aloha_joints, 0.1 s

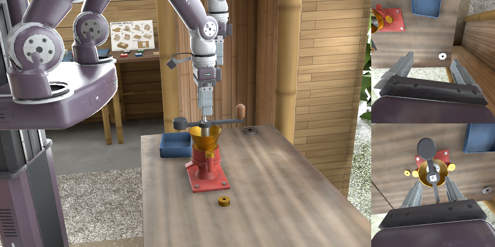R joints -34 34 19 91 0 36 22, 413 50 227, -1 0 -100, -20 98 0, 58. L joints 18 25 11 96 0 48 -18, 454 321 318, 0 0 -100, 0 100 0, 94. Torso joints 826. Base. Camera 453 -956 552, -9 93 -35, 100 8 -5
[0.318, 0.442, 0.198, 1.670, -0.007, 0.833, -0.313, 1.00, -0.593, 0.590, 0.337, 1.582, 0.008, 0.635, 0.385, 0.62, 0.826, 0.000, 0.000, 0.000]

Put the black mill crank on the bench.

[0.318, 0.442, 0.198, 1.669, -0.007, 0.833, -0.313, 1.00, -0.594, 0.617, 0.351, 1.573, 0.008, 0.603, 0.385, 0.62, 0.826, 0.000, 0.000, 0.000]
